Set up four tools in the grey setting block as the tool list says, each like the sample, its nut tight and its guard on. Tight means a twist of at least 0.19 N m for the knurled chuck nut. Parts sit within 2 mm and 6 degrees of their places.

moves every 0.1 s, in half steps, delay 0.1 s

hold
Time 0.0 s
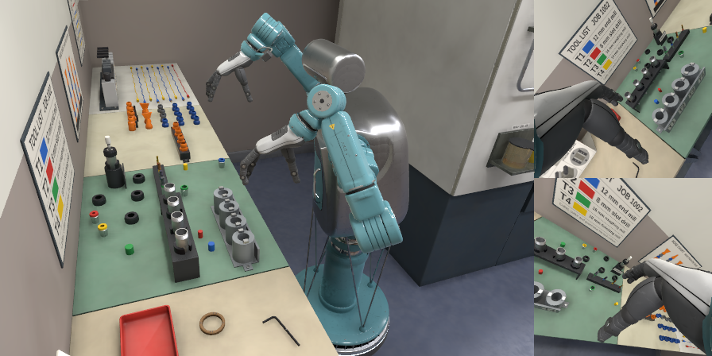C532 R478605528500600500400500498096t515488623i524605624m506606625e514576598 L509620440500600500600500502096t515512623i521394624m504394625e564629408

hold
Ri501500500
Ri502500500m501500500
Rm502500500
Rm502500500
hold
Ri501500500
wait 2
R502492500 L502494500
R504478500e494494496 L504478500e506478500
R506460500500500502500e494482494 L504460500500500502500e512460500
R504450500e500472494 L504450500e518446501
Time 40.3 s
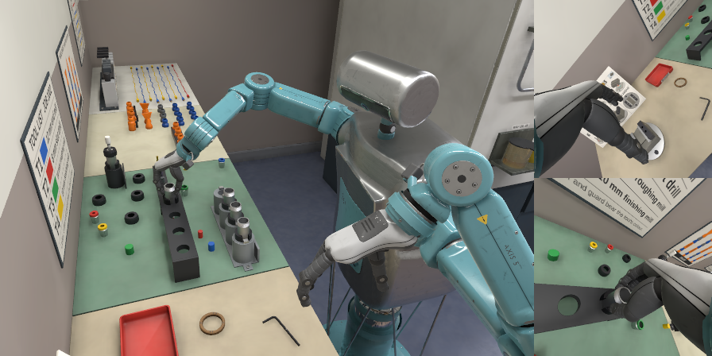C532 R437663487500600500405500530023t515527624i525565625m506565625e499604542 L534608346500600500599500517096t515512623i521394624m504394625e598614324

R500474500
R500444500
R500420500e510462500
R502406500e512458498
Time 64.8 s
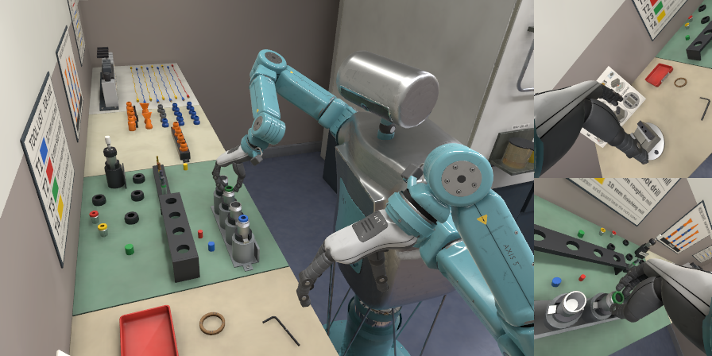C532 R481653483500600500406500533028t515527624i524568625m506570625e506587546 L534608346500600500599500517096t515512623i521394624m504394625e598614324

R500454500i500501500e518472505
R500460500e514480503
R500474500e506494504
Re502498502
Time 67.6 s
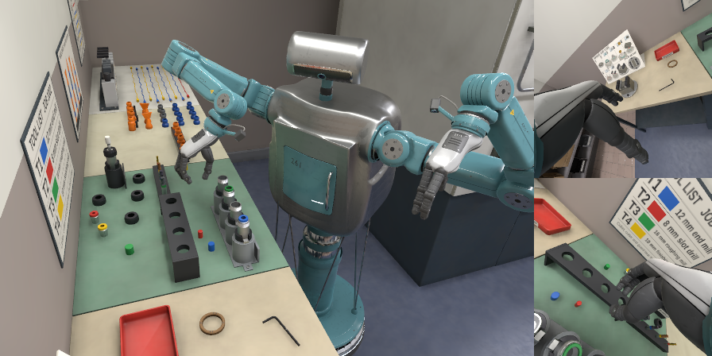C532 R459645477500600500406500465030t515524624i524569625m506570625e440583545 L588608406500600500565500576096t515512623i521394624m504394625e651614430

hold
hold
hold
R494494500500502500500
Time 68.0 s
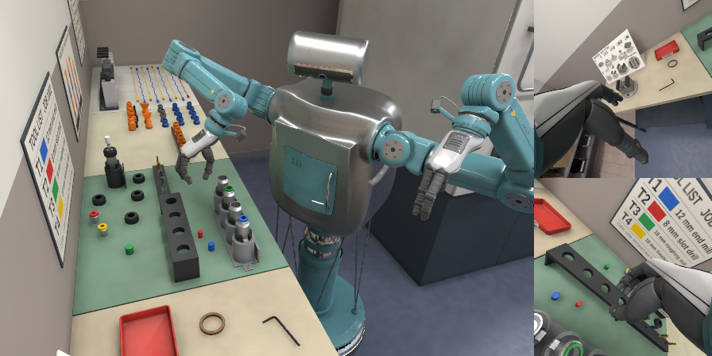C532 R459645478500600500406500465030t515524624i524569625m506570625e440583545 L588608406500600500565500576096t515512623i521394624m504394625e651614430

R484488501500506500500
R462488502500512500500
R440494502500520500500
R420506503502526500500
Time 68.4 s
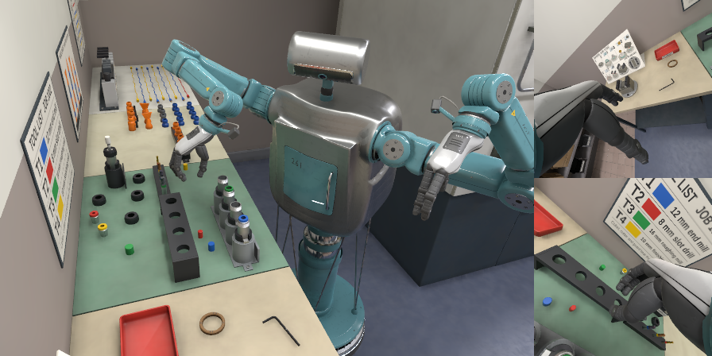C532 R449643478500600500403500476030t515524624i524569625m506570625e439584547 L588608406500600500565500576096t515512623i521394624m504394625e651614430

R406516504500532500500
R400522504500534500500e488522509
R398524504500534502500e490520504
R398528504500534502500e492518498
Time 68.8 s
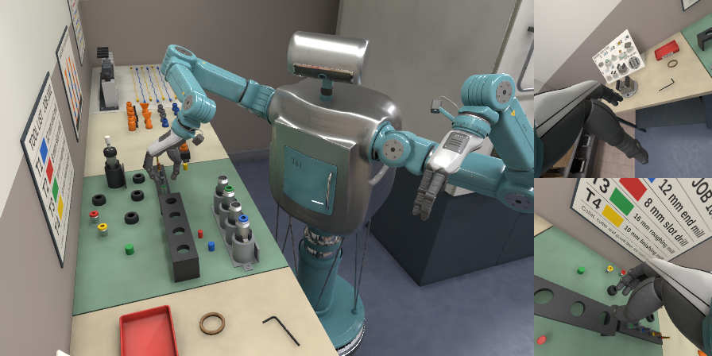C532 R431647479501600500400501497030t515524624i524569625m506570625e436588549 L588608406500600500565500576096t515512623i521394624m504394625e651614430

R398532504500534502500
R400532504500534502500
R402534504500534502500
R402538504500532502500
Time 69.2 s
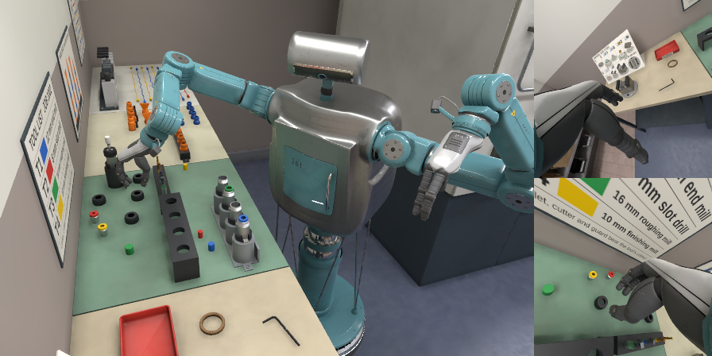C532 R410654480501600500402500522030t515524624i524569625m506570625e434594547 L588608406500600500565500576096t515512623i521394624m504394625e651614430

R402540502500532502500
R404542502500532502500
R408544502498530502500e502534450
R418548501498528502500
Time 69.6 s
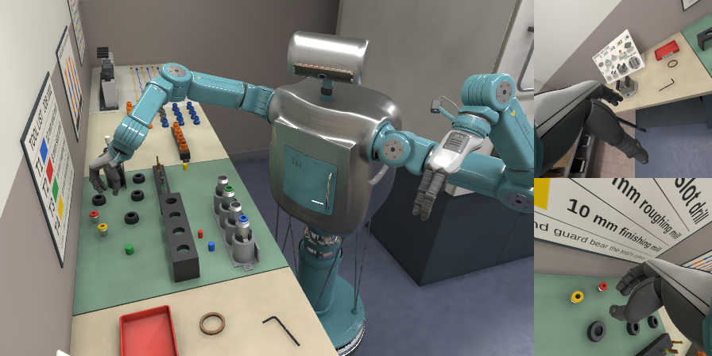C532 R389663481501600500410500544030t515524624i524569625m506570625e434601538 L588608406500600500565500576096t515512623i521394624m504394625e651614430

R432548501500524502500
R456546500500514502500
R478542497498506502500
R494530498
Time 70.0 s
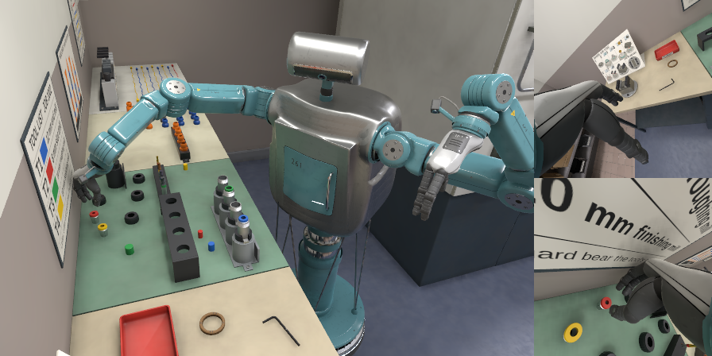C532 R379672481500600500416500554030t515524624i524569625m506570625e435609531 L588608406500600500565500576096t515512623i521394624m504394625e651614430

R498516498
R500506498500500500500
hold
hold
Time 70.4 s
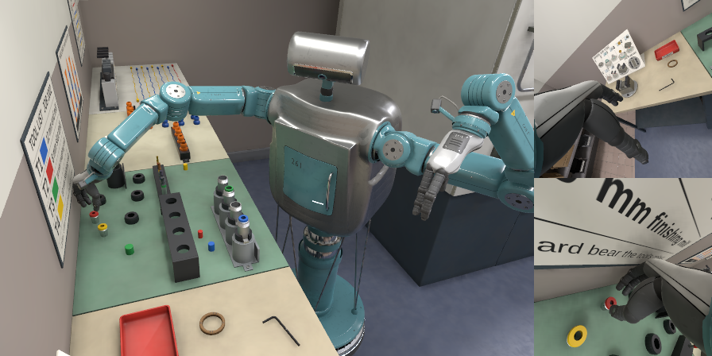C532 R379674481500600500416500554030t515524624i524569625m506570625e435611530 L588608406500600500565500576096t515512623i521394624m504394625e651614430

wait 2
R502508502
R504518502
R504530502
R500532500t500501500i500498500m501498500
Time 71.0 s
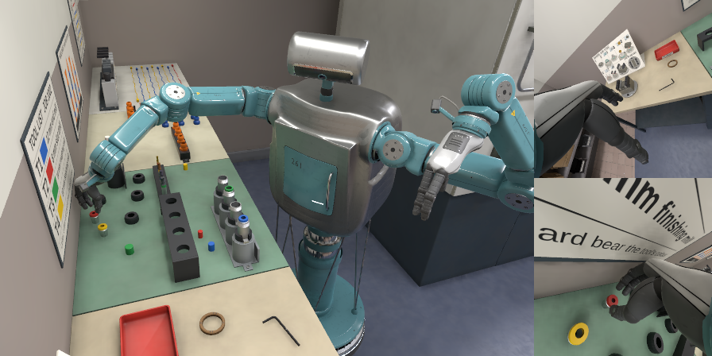C532 R380678481500600500416500554030t515524624i524569625m506570625e435612530 L588608406500600500565500576096t515512623i521394624m504394625e651614430

R500526500t500503501i500496501m501496501
R500516500
Rt500503500i500497500m500497500
Rt501503499i500497499m499497499
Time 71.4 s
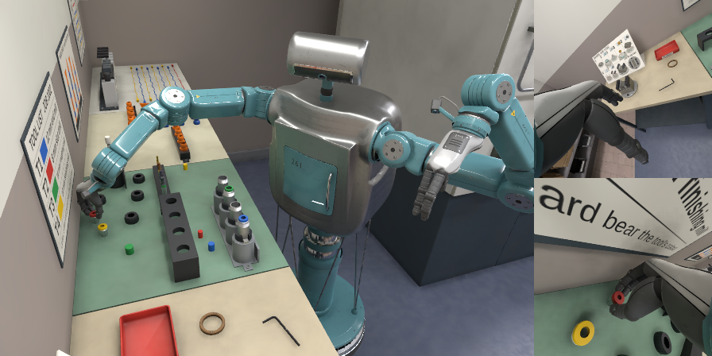C532 R379681481500600500416500554024t515527624i524566626m507566626e435614530 L588608406500600500565500576096t515512623i521394624m504394625e651614430

Rt501507498i499495498m499495498
Rt501513497i499493498m500493498
Rt501516496i499492498m500492497
Ri499492498
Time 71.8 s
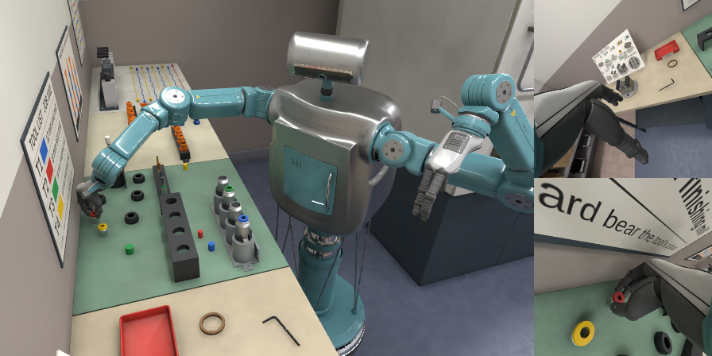C532 R380681481500600500416500554017t516531624i524563625m506563625e435614530 L588608406500600500565500576096t515512623i521394624m504394625e651614430

Rt501516495i499491498m499492497
Rt501516495
Rt501517495i498490498m500491497
Ri498490497
R502496500t502518494
R504486498
